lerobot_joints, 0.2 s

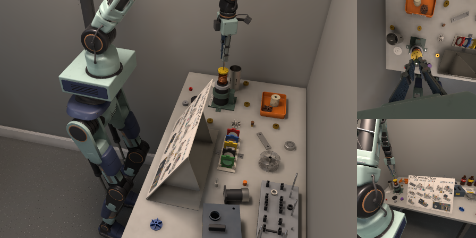R joints -4 31 32 98 -19 57 15, 475 238 254, 1 1 -100, 47 -88 0, 14. Torso joints 426. Base. Camera 697 -1123 1109, -22 71 -66, 95 30 0
{"j1.pos": -3.8, "j2.pos": 30.6, "j3.pos": 32.3, "j4.pos": 97.7, "j5.pos": -18.9, "j6.pos": 56.5, "j7.pos": 15.1, "grip.pos": 10, "t1.pos": 426.5, "forward.pos": 0.0, "left.pos": 0.0, "turn_left.pos": 0.0}

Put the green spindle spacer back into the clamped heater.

{"j1.pos": -4.0, "j2.pos": 32.8, "j3.pos": 31.9, "j4.pos": 98.8, "j5.pos": -20.3, "j6.pos": 53.9, "j7.pos": 15.9, "grip.pos": 0, "t1.pos": 426.5, "forward.pos": 0.1, "left.pos": 0.2, "turn_left.pos": 0.0}
